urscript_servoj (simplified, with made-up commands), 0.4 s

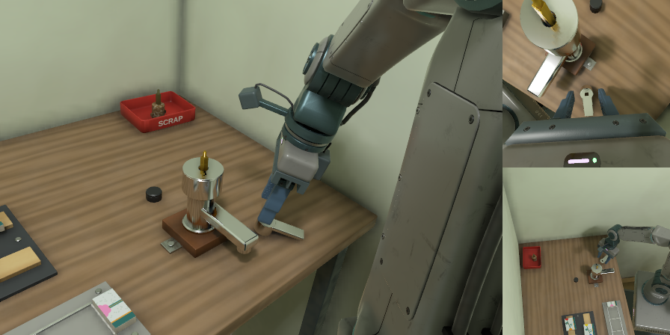R joints 13 1 -12 128 19 50 -93, 400 -96 54, 14 20 -97, 83 -56 1, 45. Torso joints 393. Camera -28 205 452, 72 -44 -54, -45 -88 12
servoj([0.2197, 0.0158, -0.2113, 2.2399, 0.3316, 0.8655, -1.6278])
rq_move(150)
set_torso([0.393])

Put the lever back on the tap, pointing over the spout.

servoj([0.2242, 0.0416, -0.2129, 2.2581, 0.3490, 0.8317, -1.6725])
